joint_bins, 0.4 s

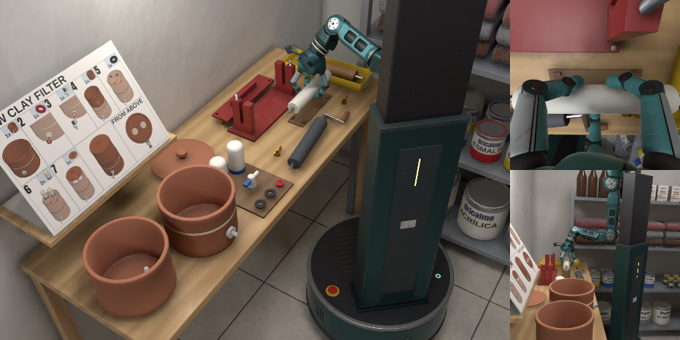R joints -28 -8 108 43 -83 97, 303 214 857, 11 13 -98, 32 -94 -9, 46, tips 0 -27 149, 23 13 149, -34 20 152. Torso joints 780. Base. Camera -1302 530 2021, 73 -6 -68, -13 -99 -6

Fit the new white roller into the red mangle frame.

103 128 171 124 130 162 53 128 128 128 128 128 128 128 128 128 128 128 128 128
